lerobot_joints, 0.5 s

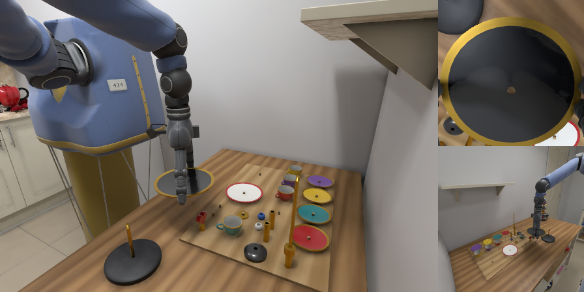R joints 121 38 -122 134 -65 9 55, 553 -171 158, 0 1 -100, -59 80 1, 152, tips 0 -94 175, 15 90 177, -15 90 177. Torso joints 664. Base. Camera 954 -622 475, -50 79 -35, 85 53 -1
{"j1.pos": 120.6, "j2.pos": 38.5, "j3.pos": -121.6, "j4.pos": 134.4, "j5.pos": -65.2, "j6.pos": 8.7, "j7.pos": 54.8, "grip.pos": 100, "thumb_x.pos": 0.0, "thumb_y.pos": -94.1, "thumb_z.pos": 175.2, "index_x.pos": 15.2, "index_y.pos": 90.0, "index_z.pos": 177.4, "middle_x.pos": -15.2, "middle_y.pos": 90.4, "middle_z.pos": 176.9, "t1.pos": 663.6, "forward.pos": 0.0, "left.pos": 0.0, "turn_left.pos": 0.0}

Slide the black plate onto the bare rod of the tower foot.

{"j1.pos": 125.6, "j2.pos": 53.2, "j3.pos": -127.9, "j4.pos": 136.8, "j5.pos": -69.7, "j6.pos": 7.9, "j7.pos": 41.8, "grip.pos": 97, "thumb_x.pos": 0.0, "thumb_y.pos": -78.7, "thumb_z.pos": 181.0, "index_x.pos": 15.2, "index_y.pos": 78.4, "index_z.pos": 181.5, "middle_x.pos": -15.2, "middle_y.pos": 77.5, "middle_z.pos": 181.0, "t1.pos": 662.6, "forward.pos": 0.0, "left.pos": 0.1, "turn_left.pos": 0.0}
